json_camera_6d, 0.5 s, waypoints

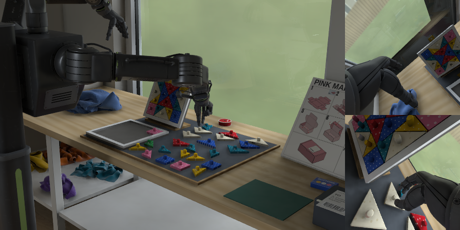R 109 27 1849, 0 96 30, 26 -29 92, 22, tips 13 22 104, 20 57 105, 6 56 105, -8 34 55, -18 32 50. L -227 -322 1929, 0 96 29, -71 21 -68, 81, tips 13 10 103, 18 -89 104, 3 -90 105, -11 -90 102, -24 -88 86. Base. Camera 624, 0 -96 -29
{"right": {"position": [0.109, 0.027, 1.849], "rotation": [-0.966, -0.077, 0.249, 0.260, -0.286, 0.922], "gripper": 0.022, "thumb": [0.013, 0.022, 0.104], "index": [0.020, 0.057, 0.105], "middle": [0.006, 0.056, 0.105], "ring": [-0.008, 0.034, 0.055], "little": [-0.018, 0.032, 0.050]}, "left": {"position": [-0.227, -0.322, 1.929], "rotation": [0.707, 0.207, -0.676, -0.707, 0.207, -0.676], "gripper": 0.081, "thumb": [0.013, 0.010, 0.103], "index": [0.018, -0.089, 0.104], "middle": [0.003, -0.090, 0.105], "ring": [-0.011, -0.090, 0.102], "little": [-0.024, -0.088, 0.086]}, "base": [0.000, 0.000, 0.000]}

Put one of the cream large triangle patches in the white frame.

{"right": {"position": [0.108, 0.049, 1.856], "rotation": [-0.966, -0.078, 0.248, 0.260, -0.286, 0.922], "gripper": 0.012, "thumb": [0.013, 0.026, 0.104], "index": [0.020, 0.051, 0.105], "middle": [0.006, 0.050, 0.105], "ring": [-0.008, 0.034, 0.055], "little": [-0.018, 0.032, 0.050]}, "left": {"position": [-0.227, -0.322, 1.929], "rotation": [0.707, 0.208, -0.676, -0.707, 0.208, -0.676], "gripper": 0.081, "thumb": [0.013, 0.010, 0.103], "index": [0.018, -0.089, 0.104], "middle": [0.003, -0.090, 0.105], "ring": [-0.011, -0.090, 0.102], "little": [-0.024, -0.088, 0.086]}, "base": [0.000, 0.000, 0.000]}
